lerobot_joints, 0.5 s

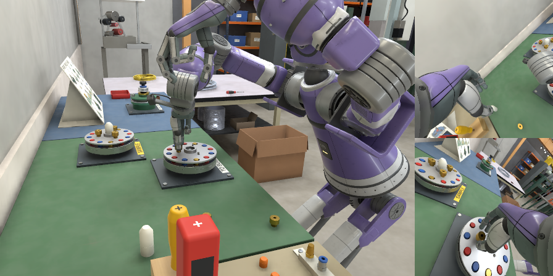R joints 148 6 -117 78 -69 110 -16, 518 -70 95, -1 0 -100, -22 -97 0, 29, tips 15 25 124, 24 68 125, 6 69 125, -10 40 66. L joints 154 45 -78 85 91 -94 30, 555 203 342, 0 0 -100, -98 19 0, 44, tips 15 -17 124, 24 -77 126, 6 -76 125, -10 -40 66. Torso joints 331. Base. Camera 702 800 436, -28 -90 -34, -96 29 2
{"right_j1.pos": 147.9, "right_j2.pos": 6.3, "right_j3.pos": -116.9, "right_j4.pos": 78.2, "right_j5.pos": -69.1, "right_j6.pos": 109.7, "right_j7.pos": -16.0, "right_grip.pos": 30, "right_thumb_x.pos": 14.8, "right_thumb_y.pos": 24.7, "right_thumb_z.pos": 124.1, "right_index_x.pos": 24.2, "right_index_y.pos": 68.1, "right_index_z.pos": 125.4, "right_middle_x.pos": 5.9, "right_middle_y.pos": 68.9, "right_middle_z.pos": 125.1, "right_ring_x.pos": -9.8, "right_ring_y.pos": 40.4, "right_ring_z.pos": 65.9, "left_j1.pos": 153.8, "left_j2.pos": 45.2, "left_j3.pos": -77.5, "left_j4.pos": 84.6, "left_j5.pos": 90.6, "left_j6.pos": -94.1, "left_j7.pos": 30.2, "left_grip.pos": 46, "left_thumb_x.pos": 15.1, "left_thumb_y.pos": -17.2, "left_thumb_z.pos": 124.5, "left_index_x.pos": 24.0, "left_index_y.pos": -76.5, "left_index_z.pos": 126.0, "left_middle_x.pos": 6.4, "left_middle_y.pos": -76.2, "left_middle_z.pos": 125.4, "left_ring_x.pos": -9.9, "left_ring_y.pos": -40.3, "left_ring_z.pos": 66.1, "t1.pos": 330.9, "forward.pos": 0.0, "left.pos": 0.0, "turn_left.pos": 0.0}

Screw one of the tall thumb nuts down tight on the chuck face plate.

{"right_j1.pos": 153.9, "right_j2.pos": 19.9, "right_j3.pos": -115.1, "right_j4.pos": 108.7, "right_j5.pos": -96.4, "right_j6.pos": 90.2, "right_j7.pos": -54.0, "right_grip.pos": 30, "right_thumb_x.pos": 15.1, "right_thumb_y.pos": 24.5, "right_thumb_z.pos": 124.5, "right_index_x.pos": 24.2, "right_index_y.pos": 68.3, "right_index_z.pos": 125.4, "right_middle_x.pos": 5.8, "right_middle_y.pos": 68.8, "right_middle_z.pos": 125.1, "right_ring_x.pos": -9.8, "right_ring_y.pos": 40.8, "right_ring_z.pos": 65.5, "left_j1.pos": 153.8, "left_j2.pos": 45.1, "left_j3.pos": -77.5, "left_j4.pos": 84.6, "left_j5.pos": 90.5, "left_j6.pos": -94.0, "left_j7.pos": 30.3, "left_grip.pos": 46, "left_thumb_x.pos": 15.1, "left_thumb_y.pos": -17.2, "left_thumb_z.pos": 124.5, "left_index_x.pos": 24.0, "left_index_y.pos": -76.5, "left_index_z.pos": 125.9, "left_middle_x.pos": 6.4, "left_middle_y.pos": -76.0, "left_middle_z.pos": 125.4, "left_ring_x.pos": -9.9, "left_ring_y.pos": -40.3, "left_ring_z.pos": 66.2, "t1.pos": 331.0, "forward.pos": 0.0, "left.pos": -0.1, "turn_left.pos": 0.0}
